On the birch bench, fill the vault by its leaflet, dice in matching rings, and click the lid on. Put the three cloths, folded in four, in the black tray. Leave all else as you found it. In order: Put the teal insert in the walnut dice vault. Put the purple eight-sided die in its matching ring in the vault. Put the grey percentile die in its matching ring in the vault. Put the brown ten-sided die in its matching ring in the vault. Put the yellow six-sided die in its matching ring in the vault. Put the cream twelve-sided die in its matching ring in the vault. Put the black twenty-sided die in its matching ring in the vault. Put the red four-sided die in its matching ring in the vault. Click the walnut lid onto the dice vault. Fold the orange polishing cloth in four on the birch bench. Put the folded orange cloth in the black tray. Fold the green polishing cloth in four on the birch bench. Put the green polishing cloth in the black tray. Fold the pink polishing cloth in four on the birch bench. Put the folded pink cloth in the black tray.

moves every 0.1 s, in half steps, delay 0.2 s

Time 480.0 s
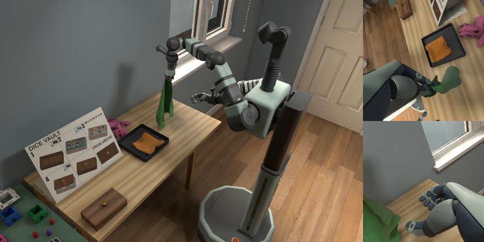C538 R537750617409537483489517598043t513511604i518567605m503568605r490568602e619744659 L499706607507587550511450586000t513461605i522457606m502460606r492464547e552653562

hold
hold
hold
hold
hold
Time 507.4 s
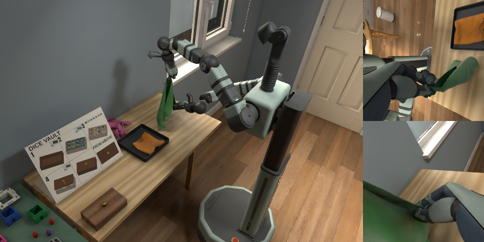C538 R508760614406532510522534592000t513535605i519543606m502539606r490538602e594740640 L501706608506587550455458579000t513461605i522457606m502461605r492464547e546658562

hold
hold
hold
hold
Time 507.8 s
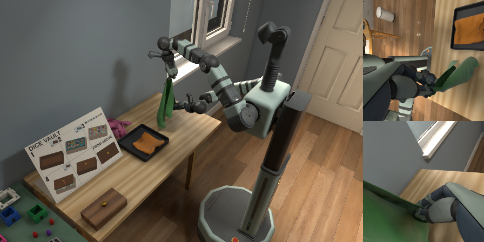C538 R508760614406532510522534592000t513535605i519543606m502539606r490538602e594740640 L501706608506587550455458579000t513461605i522457606m502461605r492464547e546658562

hold
hold
hold
hold
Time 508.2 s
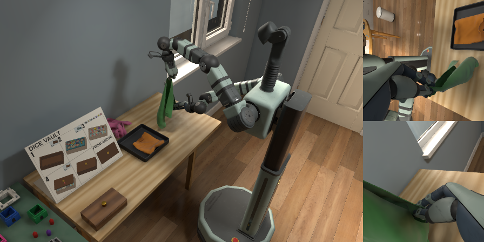C538 R508760614406532510522534592000t513535605i519543606m502539606r490538602e594740640 L501706608506587550455458579000t513461605i522457606m502461605r492464547e546658562

hold
R504498502502498499500 L503500498500504500500
R506498505502496496500 L503502498501508502500e495496493
R510498508504496495500 L505504497502510503500e498492490
R511498509504494495500 L505502497504512502500
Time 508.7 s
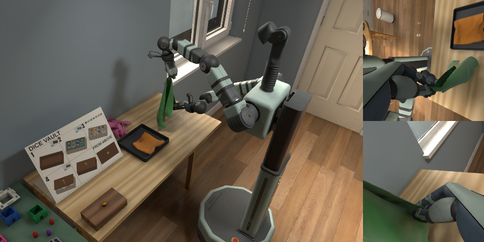C538 R508760615406533510521533592000t513535605i519543606m502539606r490538602e594740641 L501706608507587549456458580000t513461605i522457606m502461605r492464547e546658562

R512498511505494497500 L505502497502512503500
R511496512507492495500 L504502499502514503500
R514496512507492493500 L506504498502516503500
R514496512505492494500 L505506497502516503500
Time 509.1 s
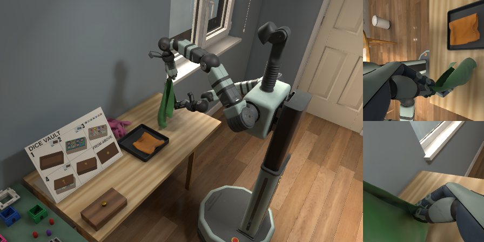C538 R510760617407536507518529594000t513535605i519543606m502539606r490538602e596741643 L502707608510586550464456582000t513461605i522457606m502461605r492464547e546656560

R514496512507492493500 L505506497503516505500
R515494514507490493500 L505506497503518505500
R515494514507490493500 L505504497503520505500
R516494516509490491500 L505506497503522505500
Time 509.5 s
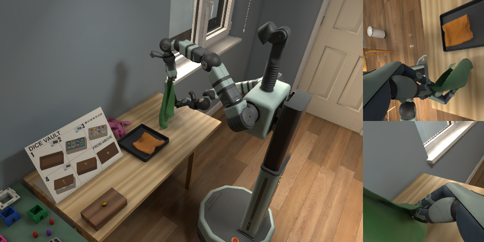C538 R513759620409541503514524596000t513535605i519543606m502539606r490538602e600742646 L502708608514585551476453585000t513461605i522457606m502461605r492464547e547654559

R516494516509490491500 L505506497503522505500
R516494516509488491500 L503506498502522506500
R516494516508488490500e521514505 L505506497502524506500
R518492515508488490500 L505508497502524506500
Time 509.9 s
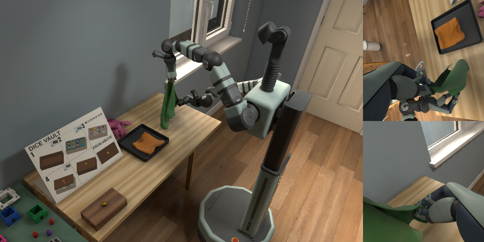C538 R516759623411546498507518598000t513535605i519543606m502539606r490538602e604743649 L503709607519584550491451586000t513461605i522457606m502461605r492464547e548652557

R518492515509488489500 L505508497505526507500
R516490516512488489500 L505508497505526507500
R516488516510488490500 L505506497503526508500
R517490517510488490500 L505506497501526509500
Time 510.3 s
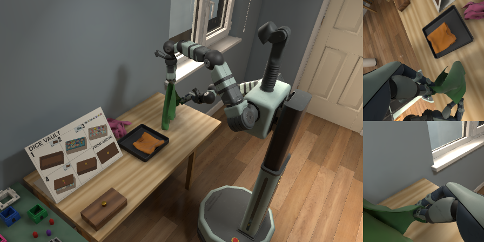C538 R519758626416554493499512599000t513536605i519543606m502539606r490538602e609746650 L504711607524584548510449585000t513461605i522457606m502461605r492464547e550650556

R517488517509488489500 L506508498501528509500
R518488515511486488500 L506508498503528508500
R516488513511486488500 L503508498503528508500
R515486514512486489500 L505508497501530509500
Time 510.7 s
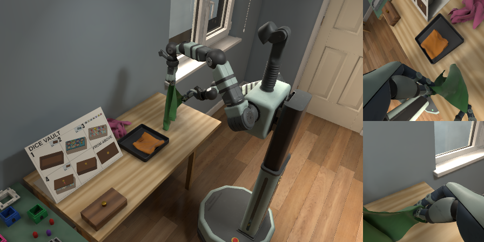C538 R522756630421561489491505599000t513536605i519543606m502539606r490538602e614750650 L505713607529585544529449581000t513461605i522457606m502461605r492464547e552647555

R515486514512486489500e517524483 L505510497501530509500
R518486515511486488500e518526477 L505508497502530510500
R518486515511486488500e520526476 L505508497502530510500
R516486513511486488500e522520487 L506506498502530510500
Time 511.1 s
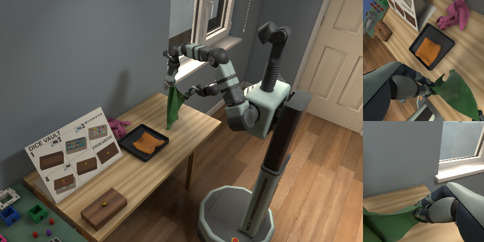C538 R526754633428568486480498598000t513536605i520543606m502539606r490538602e618756646 L505716606533586539549450571000t513461605i522457606m502461605r492464547e554646553

R515486511512486486500e525516494 L506508498502530510500
R515484511512484486500e519510496 L505508497501530512500
R514484512514484488500e513508494 L505508497501532512500
R514486512512486489500e504506492 L506508498501532512500
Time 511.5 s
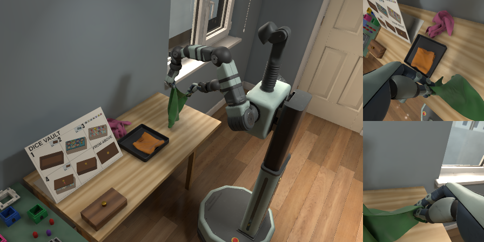C538 R529751636437576484469494595000t513536605i520543606m502539606r490538602e623761642 L506718606534588532567453557000t513461605i522457606m502461605r492464547e557643552

R514484510511486488500e497504492 L506508498501530512500
R513486508511486488500e492500496 L506508498501528512500
R508490504507490493500e494498499 L505504497500518507500
Re497498500
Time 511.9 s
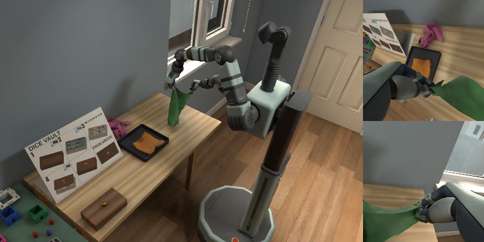C538 R532748639445582484458490590000t513536605i520543606m502539606r490538602e624763640 L507720606533591525582459540000t513460605i522457606m502461605r492464547e560641551

hold
hold
hold
hold
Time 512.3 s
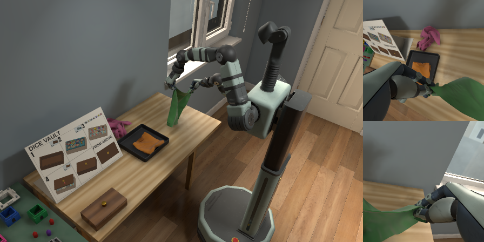C538 R532748639448584484455489589000t513536605i520543606m502539606r490538602e624763640 L508720606532592523585461535000t513460605i522457606m502461605r492464547e561640551

hold
hold
Re497490517
Re497480531
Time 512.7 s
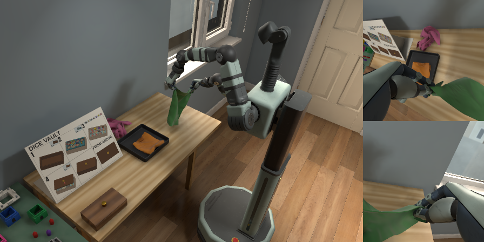C538 R532748639448584484455489589000t513536605i520543606m502539606r490538602e624763640 L508720606532592523585461535000t513460605i522457606m502461605r492464547e561640551

Re497476534
R500498497e492474530
Re489472530
Re487470526 L500500497
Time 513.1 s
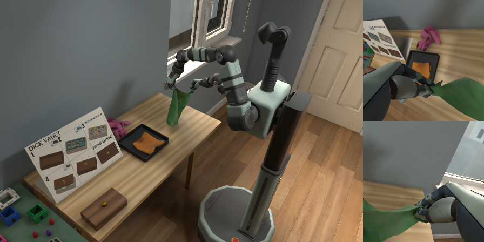C538 R532748640448584485455489589000t512536605i520543606m502539606r490538602e624759645 L507720606532592523585461535000t513460605i522457606m502461605r492464547e561640551

R502500496e486470525
R501500494499498498500e480468524
Re477464523
Re477462523
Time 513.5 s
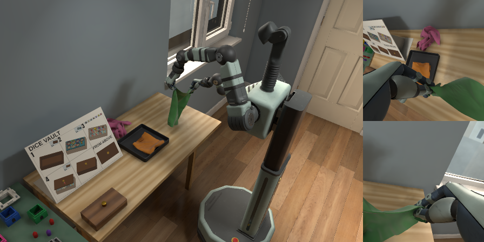C538 R532748640448584485455488589000t512536605i520543606m502539606r490538602e622753652 L507720606532592523585461535000t513460605i522457606m502461605r492464547e561641551

Re477460523
R502498496e476458522
R501498494e477458516
Re486476508
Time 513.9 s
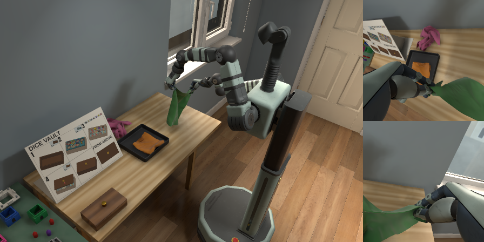C538 R532748640448584485455488589000t512536605i520543606m502539606r490538602e617744658 L507720606532592523585461535000t513460605i522457606m502461605r492464547e561641551

hold
hold
R502498499
hold
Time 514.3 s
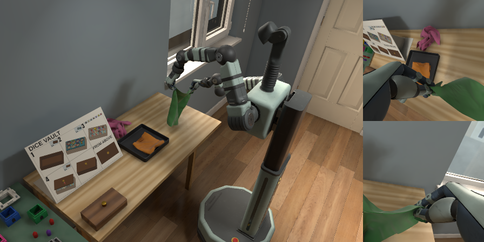C538 R532748639448584485455488589000t512536605i520543606m502539606r490538602e615739660 L507720606532592523585461535000t513460605i522457606m502461605r492464547e561640551

hold
R502498496
hold
hold
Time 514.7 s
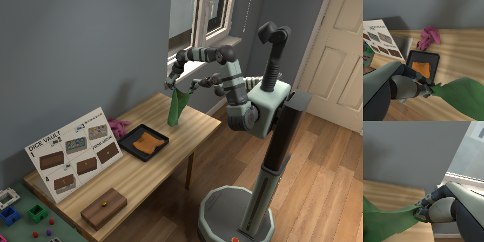C538 R532748640448584485455488589000t512536605i520543606m502539606r490538602e615739660 L507720606532592523585461535000t513460605i522457606m502461605r492464547e561640551

hold
hold
hold
hold
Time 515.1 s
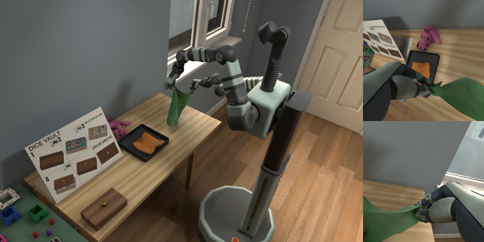C538 R532748640448584485455488589000t512536605i520543606m502539606r490538602e615739660 L507720606532592523585461535000t513460605i522457606m502461605r492464547e561640551

hold
hold
R501500494508494504500 L503500498501504502500
R503502493517486507500e516544477 L503500498501506502500
R503502490520482508500e522568458 L503500498500508503500
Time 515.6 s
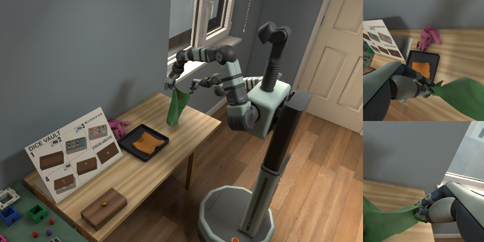C538 R532748640448584485455488589000t512536605i520543606m502539606r490538602e615739660 L507720606532592523585461535000t513460605i522457606m502461605r492464547e561640551

R502502489520482508500e523586435 L503500498501508504500
R500502490523482508500e525606400 L503502498501508504500
R501502492523484508500e533616359 L503502498501510504500
R505502497522486507500e540600348 L502500496499510506500
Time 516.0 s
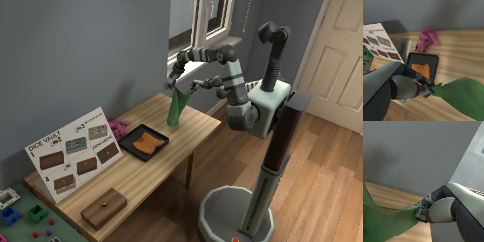C538 R532748638445583489446475580000t512536605i519542606m502539606r490538602e619751653 L508721606531592522588463531000t513460605i522457606m502461605r492464547e562640551

R506502498520488508500e552564393 L502500496499510506500
R505500497520488508500e564522487 L503502498499510506500
R503502493519484506500e566490559 L503502500501510504500
R501504492517482507500e554480567 L504504502501512504500
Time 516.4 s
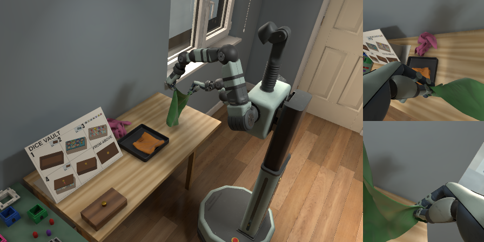C538 R532749638442581494439461569000t512536605i519542606m502539606r490538602e627770627 L508721605530593519591466524000t513460605i522457606m502461605r492464547e563640551

R501506487517482507500e539484546 L504504499500514507500
R500504483520482508500e531484537 L502502496500514507500
R501504484522482507500e530478543 L504502495500514507500
R500504490520482508500e526472548 L504504495500516507500
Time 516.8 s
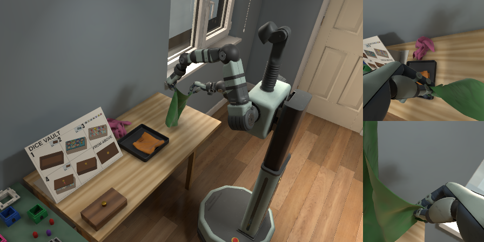C538 R532750637439579498434450555000t512536605i519542605m502539606r490538602e639767639 L508722606528595517594470516000t513460605i522457606m502461605r492464547e565639551

R500504493520482508500e524468549 L504504499501516509500e495498493
R500504493520480508500e521466547 L504504499500516507500
R501504492522482507500e518464543 L503504498499518508500
R501504492522482507500e515466538 L504504495500518510500
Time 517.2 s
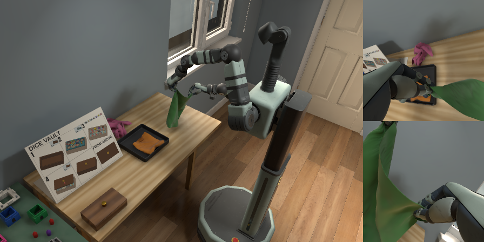C538 R532751636434575502431439538000t512536605i519542605m502539606r490538602e645762648 L509723605524596514597475505000t513460605i522457606m502461605r492464547e566638550

R501504492520482508500e512466535 L505502497501518509500e490498490
R501504492516484506500 L505502497500514507500
Re504482517 Le487500495
R500500497503498500500
